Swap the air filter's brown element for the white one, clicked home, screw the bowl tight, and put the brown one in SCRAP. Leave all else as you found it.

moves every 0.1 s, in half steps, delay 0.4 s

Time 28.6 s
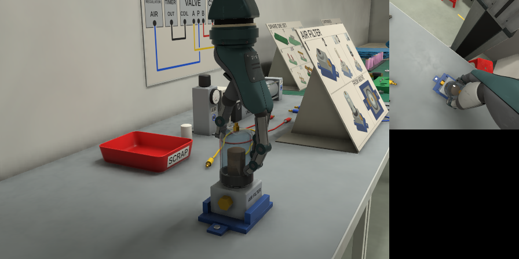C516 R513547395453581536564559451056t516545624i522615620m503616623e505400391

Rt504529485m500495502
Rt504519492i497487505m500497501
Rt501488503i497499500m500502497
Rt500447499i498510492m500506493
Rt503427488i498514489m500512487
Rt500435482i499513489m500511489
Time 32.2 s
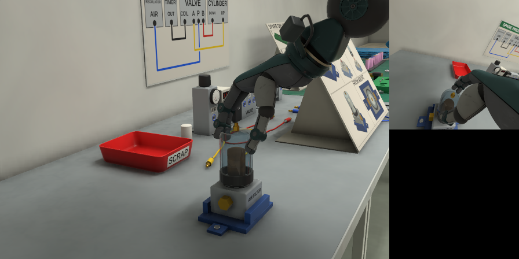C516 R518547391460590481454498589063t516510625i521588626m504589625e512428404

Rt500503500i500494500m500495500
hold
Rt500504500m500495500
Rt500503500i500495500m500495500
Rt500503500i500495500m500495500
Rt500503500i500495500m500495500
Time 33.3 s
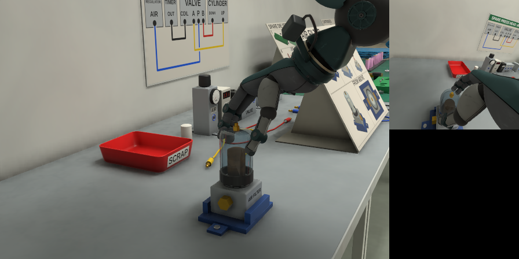C516 R518548391454586480461500592059t515508625i521582625m504583625e513432404

Rt500504500i500501500m500500499
Rt500504500m500501500
Rt500501500i500498500m500498500
Rt500505499i500495499m500495499
Rt500509499i500492499m500494499
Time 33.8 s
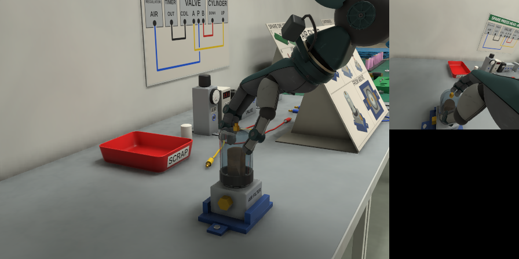C516 R518548391454586480461500592048t515514625i521577625m504576626e513432404

R500498500501498498500t500511498i500492499m500494499
R498498499509484484500t500512498i500492499m500494499
R495496497517466470500
R492496498526450462500
R493496496531440460500
R494496494535434462500
R495498493537430466500
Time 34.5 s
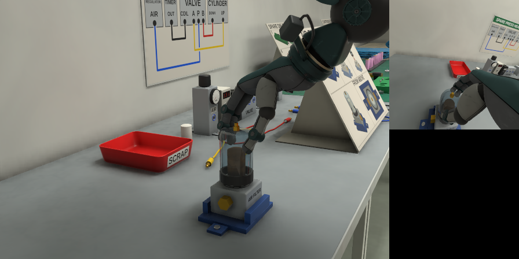C516 R518548391461590480454500589045t516516624i521576625m504576625e513430404

R497498494541428472500
R499498493544428479500
R500500491546430487500
R502500492544436490500
R503494495528460495500t497510499i499491499
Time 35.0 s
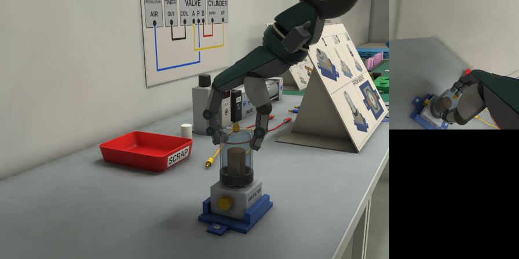C516 R517548391499600499414499551044t517516624i522576625m504575626e509418401

R501490498510486499500
R502492501500500500500
hold
hold
Rt501512498i499493499
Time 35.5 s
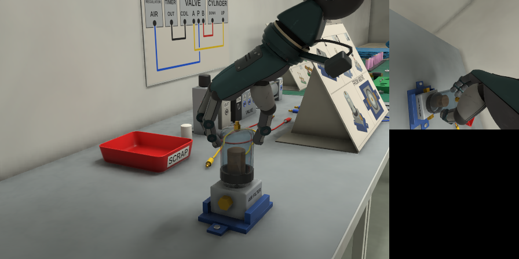C516 R518546390501595532400500504044t516516624i522576625m504575626e506419395

R500496500498502499500
R501484503490514501500
R500470504480528503500
R499456506477530503500
R500444504483524502500
R501442503
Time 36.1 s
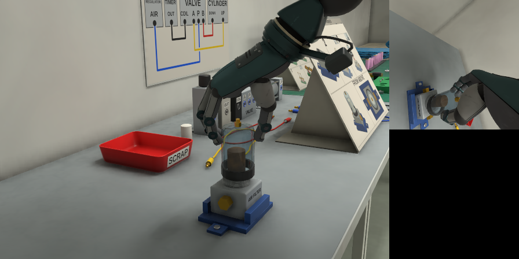C516 R518546390501595531400500505044t515516624i522576625m504574625e506418395

R500448500497504501500
R500470500
hold
hold
R502500501
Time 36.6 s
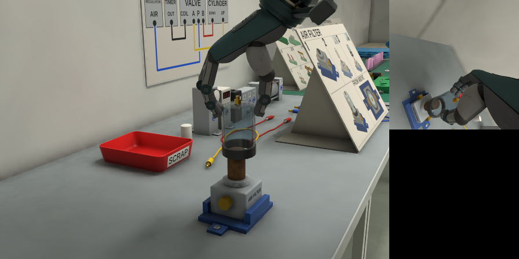C516 R518534391504599517403500524044t515516624i521575625m504575625e507404397

hold
hold
hold
R478488495499496502500
R451478484499490502500
